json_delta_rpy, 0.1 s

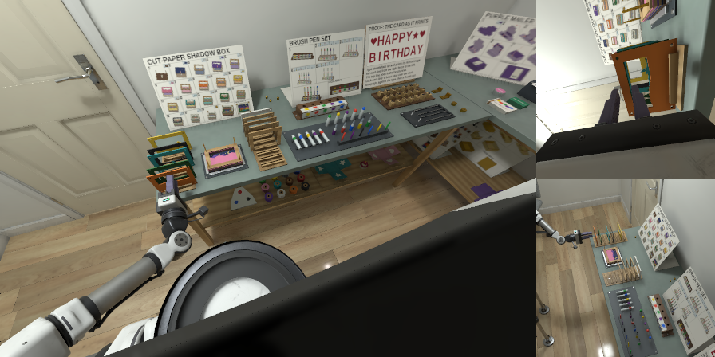R 691 158 95, 100 -2 1, 1 0 -100, 22. Base. Camera 238 -24 642, 54 -19 -82, -33 -94 0

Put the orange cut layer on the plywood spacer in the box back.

{"arm": {"position": {"x": 7.3, "y": 2.7, "z": 0.9}}}
